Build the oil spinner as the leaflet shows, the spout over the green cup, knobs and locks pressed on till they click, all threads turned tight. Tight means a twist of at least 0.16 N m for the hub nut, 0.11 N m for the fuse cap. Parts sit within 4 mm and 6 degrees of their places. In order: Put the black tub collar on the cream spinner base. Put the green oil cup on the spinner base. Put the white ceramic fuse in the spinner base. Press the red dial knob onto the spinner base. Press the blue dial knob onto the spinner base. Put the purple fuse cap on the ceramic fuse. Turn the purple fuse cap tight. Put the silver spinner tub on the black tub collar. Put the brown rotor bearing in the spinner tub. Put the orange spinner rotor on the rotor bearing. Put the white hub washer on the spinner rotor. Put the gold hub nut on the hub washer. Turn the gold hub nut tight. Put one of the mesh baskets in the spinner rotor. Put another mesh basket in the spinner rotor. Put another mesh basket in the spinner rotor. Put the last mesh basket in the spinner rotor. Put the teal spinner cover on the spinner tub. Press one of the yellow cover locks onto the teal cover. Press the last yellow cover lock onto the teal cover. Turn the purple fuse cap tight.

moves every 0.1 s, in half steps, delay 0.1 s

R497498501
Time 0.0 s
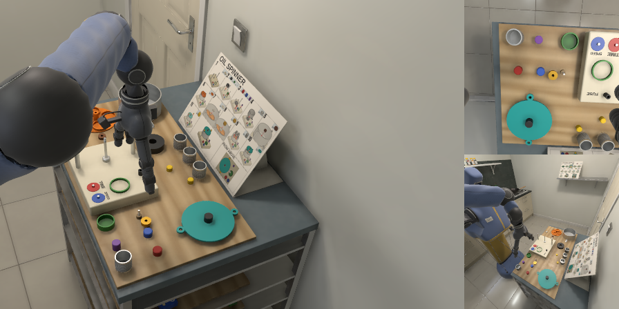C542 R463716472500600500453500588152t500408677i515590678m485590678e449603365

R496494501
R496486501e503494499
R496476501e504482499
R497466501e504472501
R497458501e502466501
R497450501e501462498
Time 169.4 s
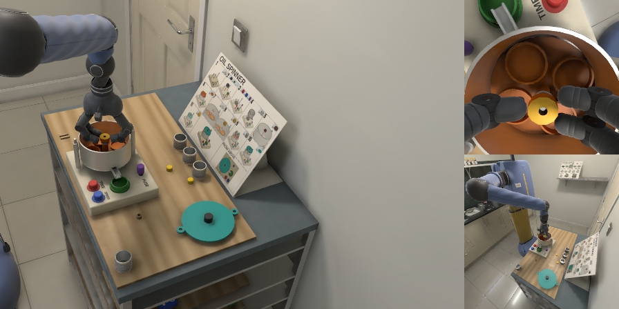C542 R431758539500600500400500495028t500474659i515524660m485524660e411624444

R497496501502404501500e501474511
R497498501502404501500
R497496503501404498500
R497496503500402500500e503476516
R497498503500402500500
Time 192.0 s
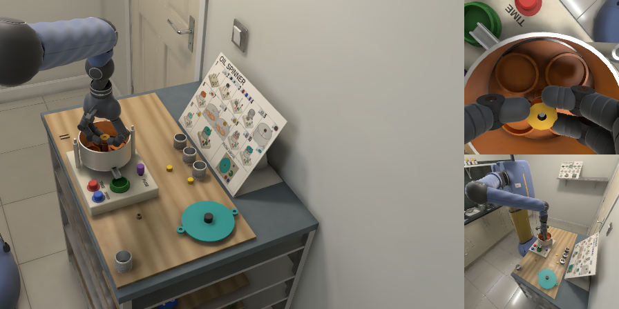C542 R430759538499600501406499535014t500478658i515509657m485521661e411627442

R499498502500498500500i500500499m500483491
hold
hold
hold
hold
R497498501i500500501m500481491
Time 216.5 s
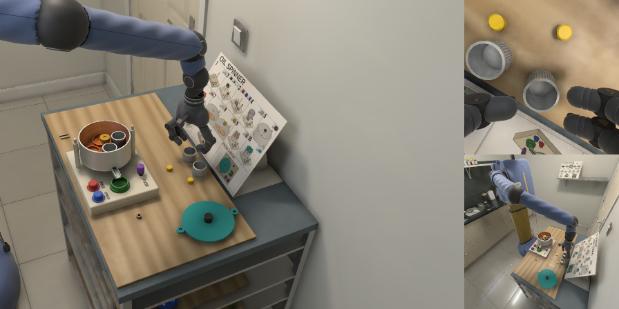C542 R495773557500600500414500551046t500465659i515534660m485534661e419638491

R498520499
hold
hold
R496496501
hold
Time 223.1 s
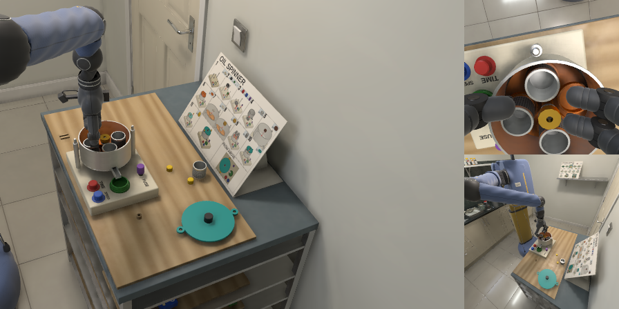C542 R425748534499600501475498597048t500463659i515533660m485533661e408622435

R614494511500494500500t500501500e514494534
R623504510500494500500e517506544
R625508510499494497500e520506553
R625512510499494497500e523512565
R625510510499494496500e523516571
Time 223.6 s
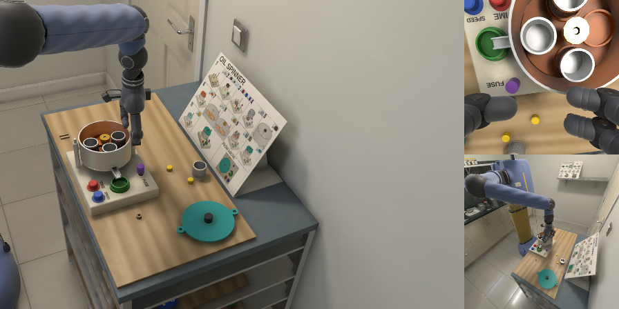C542 R455747537498600501469499595046t500465659i515533660m485534660e412620446

R625512512499494496500e523518577
R623518512499494496500e522526585
R621528511499494496500e521534594
R605540508499494496500
R586548508
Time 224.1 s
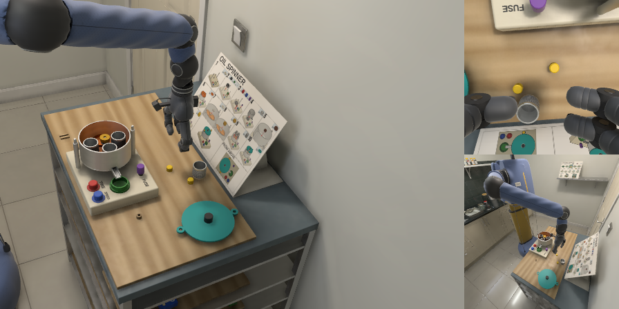C542 R489753539498600500464499593046t500465659i515533660m485534660e417625468

R557556506499496496500
R530552504499496496500
R511542499
R500526500499498497500
R497510501
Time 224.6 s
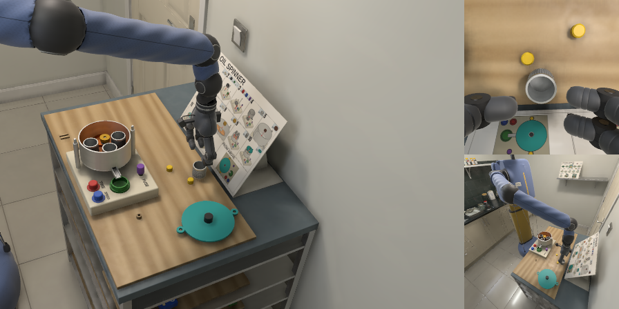C542 R503766540499600500461499592046t500465659i515533660m485534660e419636483

hold
hold
hold
hold
hold
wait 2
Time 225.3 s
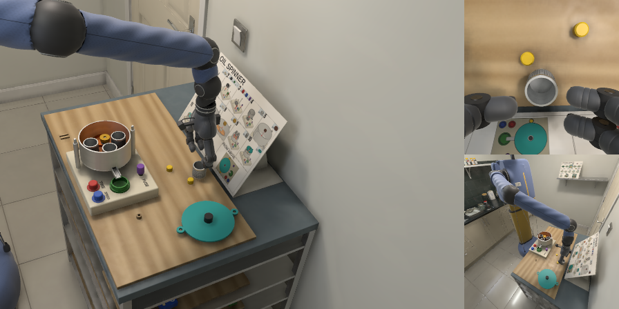C542 R504768540500600500460500592046t500465659i515533660m485534660e419637484

R496496501
hold
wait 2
R497508501
R497518501
R496532501
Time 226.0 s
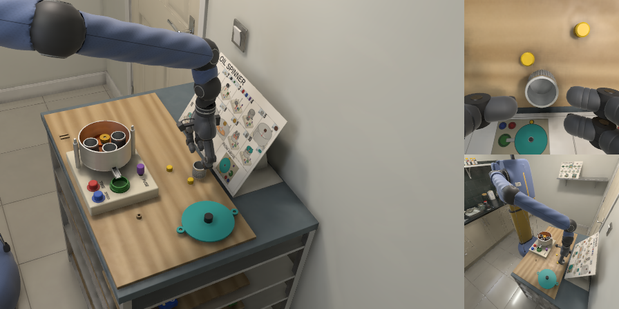C542 R503769540500600500460500592046t500465659i515533660m485534660e419638484

R496538501
R496534501
R497518501
hold
hold
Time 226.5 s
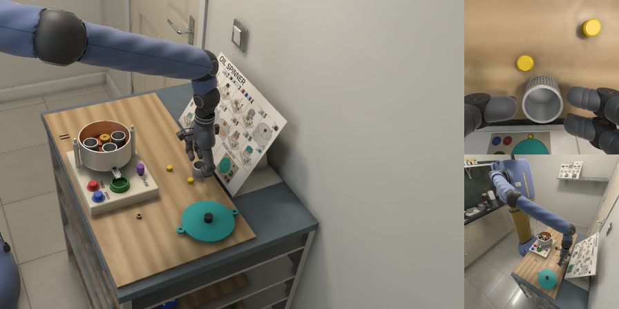C542 R503777540500600500460500592046t500465659i515533660m485534660e419644486

R497496501
hold
Rt500503500i500495500m500496500
Rt500504500m500495500
Rt500504500i500495500
Rt500505500i500495500m500495501
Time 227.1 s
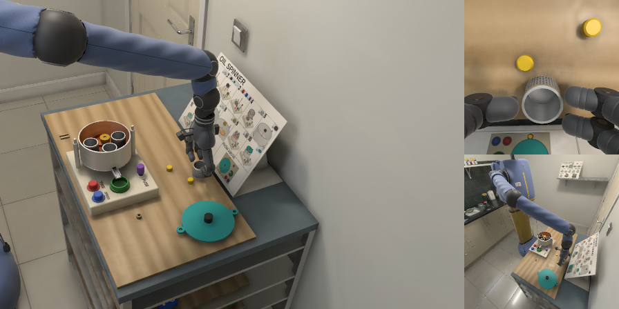C542 R504777540500600500460500592041t500467659i515530660m485531660e419644486

Rt500504500i500495500m500495501
Rt500504500i500495500m500495500
Rt500499499i500499499m500499499
Rt500501498i500498498m500498498
Rt500502498
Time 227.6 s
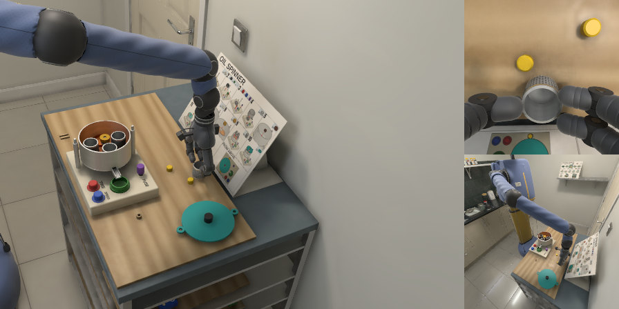C542 R504777540500600500460500592033t500470659i515525661m485527661e419644486

R497486501t500503499i500498500
R496470501i500498500m500498500
R493444502500492500500
R489422503500480500500
R475406504500466500500m500497499
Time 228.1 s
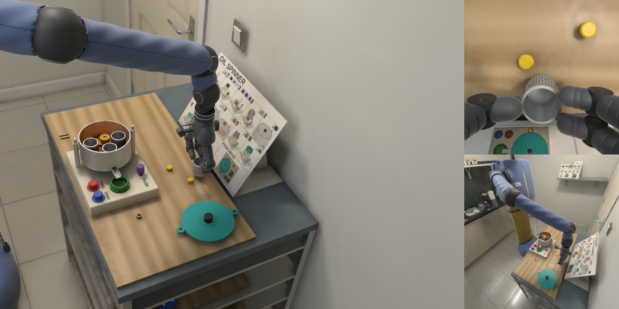C542 R503772540500600500458500591033t500470659i515525660m485526660e419640484

R456406506500454500500
R434412507499446502500e494420460
R415422509499442502500e491422459
R399436512499440502500e486428453
R386450514499442502500e485438457
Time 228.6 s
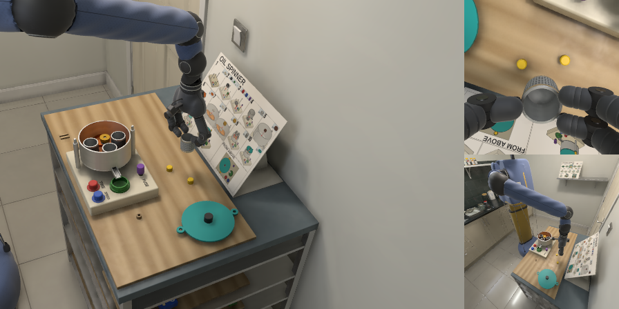C542 R490749541501600500424501565033t500470659i515525660m485526661e417617471

R379454516501442503500
R379460514501442504500
R379462514499440504500
R379464516499440502500e485454480
R379470516499442502500e486456485
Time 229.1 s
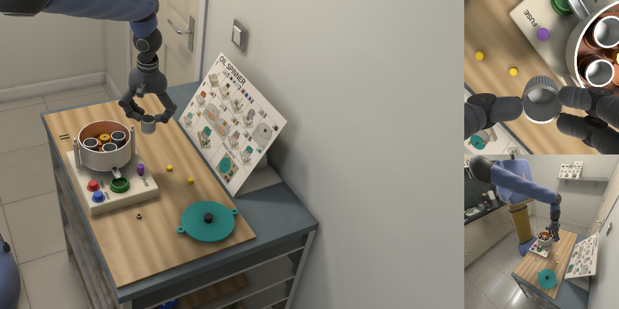C542 R459737544501600500401501516033t500470659i515525660m485526661e413601458

R384480514499442504500e489468488
R396500514499440504500e496484501
R414520511499440502500e501498504
R436546508499442502500e508518513
R456562506501446504500e513530519
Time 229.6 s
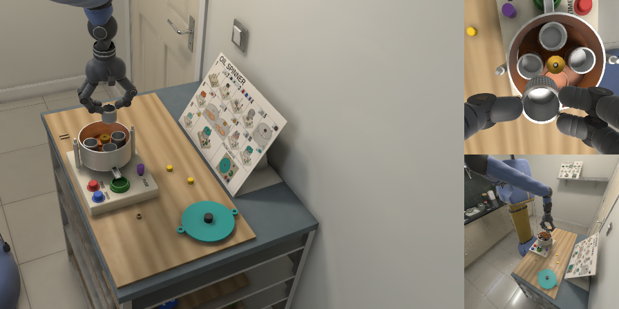C542 R431735547502600500408501462033t500470659i515525660m485526661e410593457

R475564504501454503500
R489558503500464500500
R495540503500480500500e509538503
R495522503500492500500e506538494
R498508499
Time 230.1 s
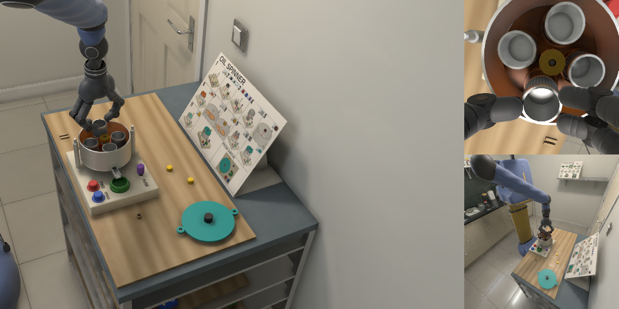C542 R425751548500600500428500430033t500470659i515525660m485526661e413601461

hold
hold
hold
hold
hold
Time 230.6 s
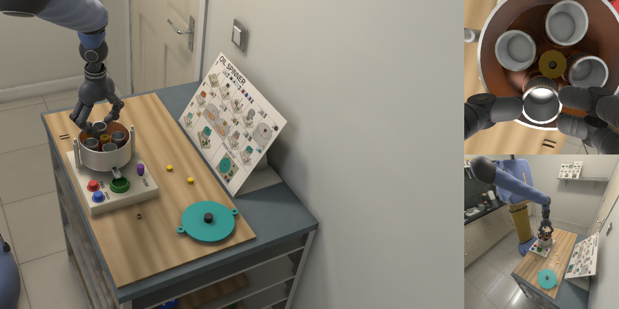C542 R425752548500600500429500430033t500470659i515525660m485526661e414603460

R499496504
hold
hold
hold
R497500501499500497500
R497504501497500497500
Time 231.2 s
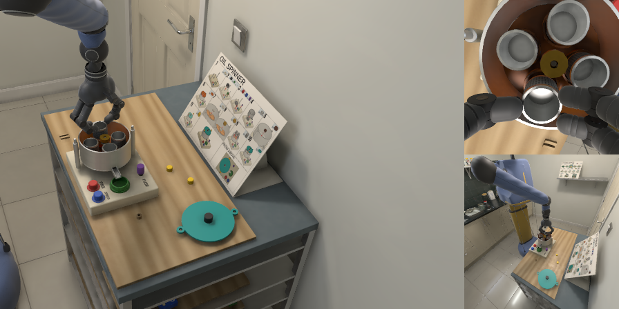C542 R425752548500600500429500430033t500470659i515525660m485526661e414603461

R497510501497500497500
R499512502
R497508501
hold
hold
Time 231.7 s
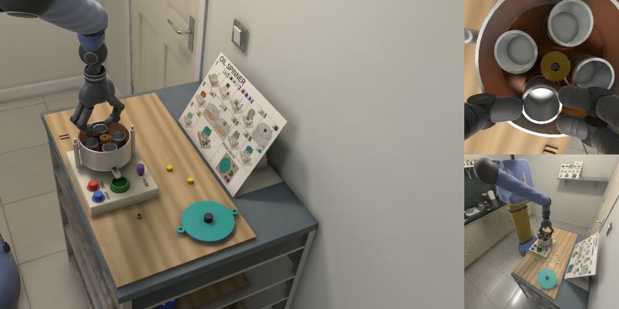C542 R425755548502600498429500430033t500470659i515525660m485526661e414605462

hold
Rt500502499m500498499
Rt500501500i500499500m500499500
Rt500499500i500501500m500501500
Rt500498500i500503500m500502500
Rt500497500m500503500
Rt500499500i500503500
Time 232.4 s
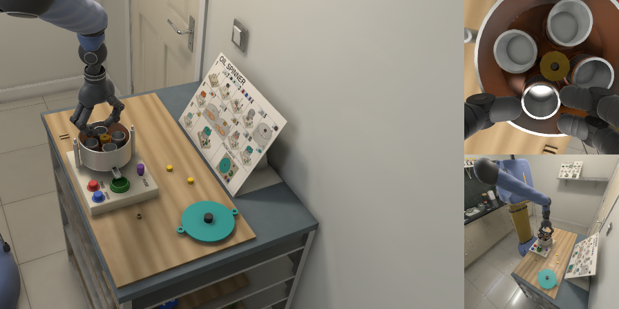C542 R425755548502600498429500430036t500469659i515527661m485528661e414605462

Rt500501500
hold
hold
R499486502t500501500i500499500m500499500
R499472502
R506458496
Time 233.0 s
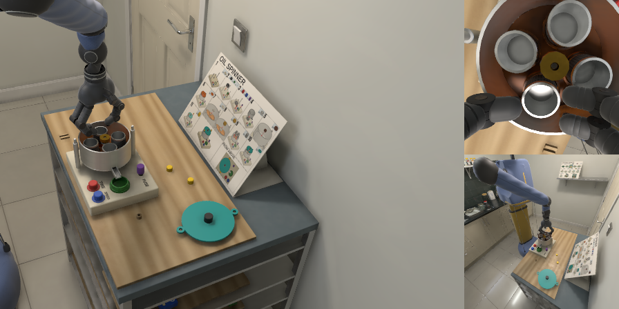C542 R425753548502600498429500430037t500469659i515529661m485529661e414604462

R516450489
R537458477
R557472462e489484471
R579496448499500502500e492514460
R592512440e496546450
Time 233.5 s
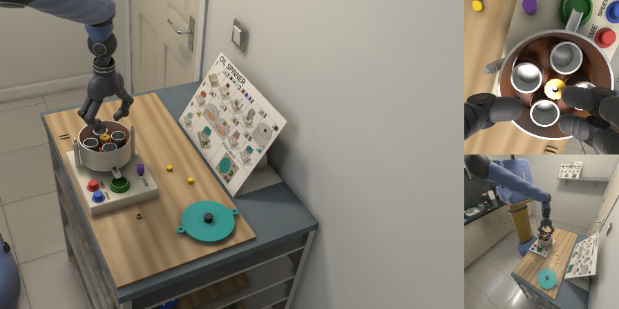C542 R435744541502600498429500430036t500470659i515528661m485528661e411598456

R596528433
R596532433
R596534435501500498500
R595532437e501556477
R593532436501500498500e503564480
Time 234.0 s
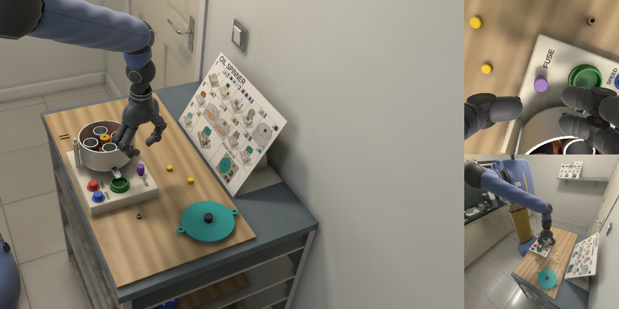C542 R462752524500600499429499430036t500470659i515528661m485528661e411607447

R594536432e506550500
R596534435e509550511
R597534438e509570511
R595534437501500498500e511562523
R591536438e515556537
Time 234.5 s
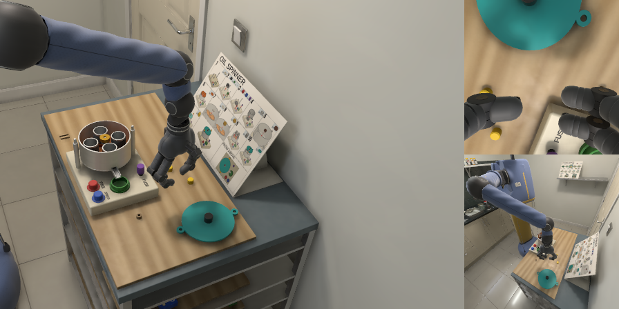C542 R489762506500600499429499430036t500470659i515528661m485528661e412622446

R586530444
R575528451e511564548
R560526461e512568546
R544524468e509554547
R527516484e508538540
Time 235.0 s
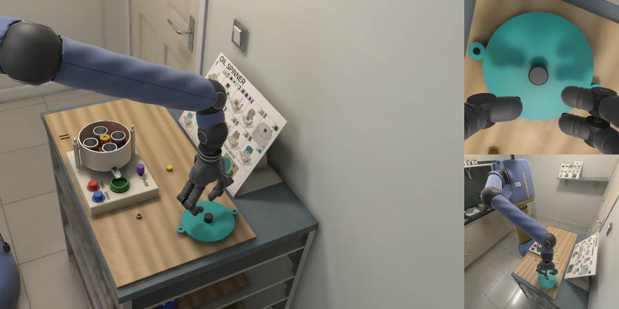C542 R509771491499600500429500430036t500470659i515528661m485528661e415636456

R513510494
R503504499
hold
R497496503
R497498503500500500500
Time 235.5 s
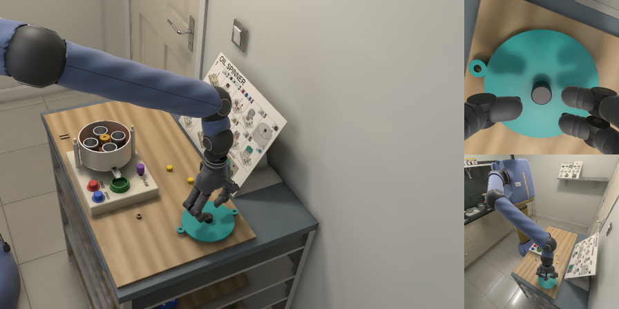C542 R513773490500600500429500430036t500470659i515528661m485528661e416640460

hold
hold
R497506503
R499516504t500502499i500498499m500498499
R499530502t500502500
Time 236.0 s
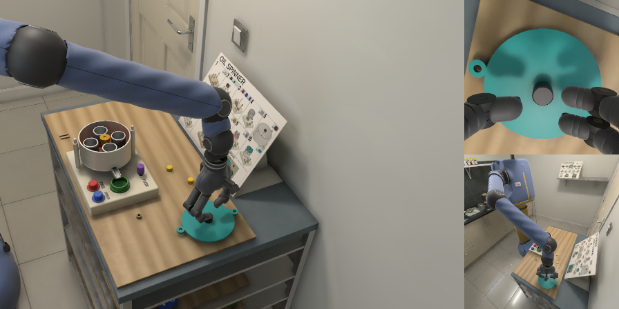C542 R513775490500600500429500430036t500470659i515528661m485528661e416641461

R497536501t500501499i500498499m500498499
R496534501t500502499i500498499m500498499
R495518503t500501500i500499500m500499500
R496504501t500500501i500501501m500500501
R496498501i500501501
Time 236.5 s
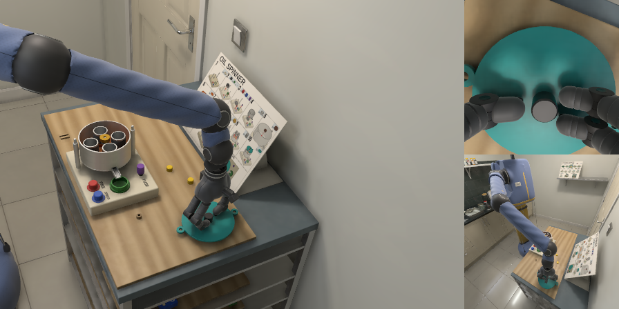C542 R513783490500600500429500430031t500472658i515526659m485526660e416647464

hold
hold
Rt500505500i500495500m500495500
hold
Rt500505500i500495500m500495500
Rt500503500i500495500m500495500
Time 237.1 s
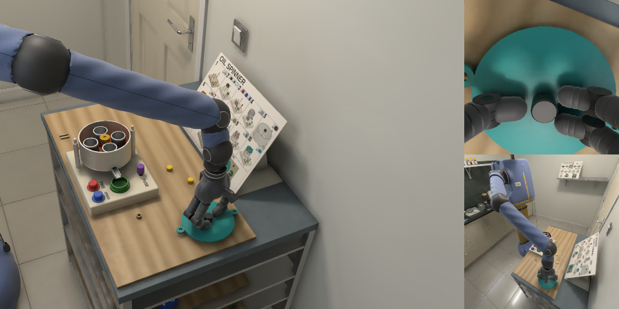C542 R513783490500600500429500430025t500475659i515523660m485523660e416647464

Rt500502500i500495500m500495500
Rt500503500i500495500m500495500
Rt500499500i500495500m500500499
Rt500500499i500499499m500499499
Rt500503498i500498498m500497498
